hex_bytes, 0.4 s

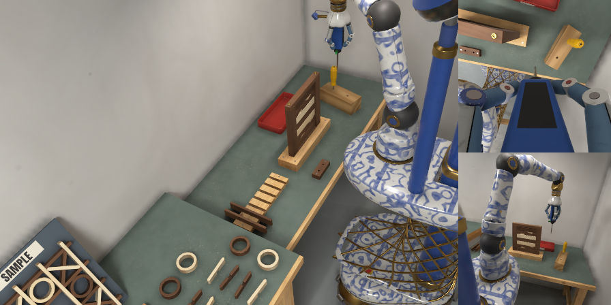R 289 980 1575, 1 100 1, 79 -2 62, 40, tips 0 -28 146, 26 16 146, -21 12 146. Base. Camera 1395, -11 69 72, 99 15 0

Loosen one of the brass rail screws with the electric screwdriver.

8F24AF56A81680956CD31800800800800800800800800800800800800
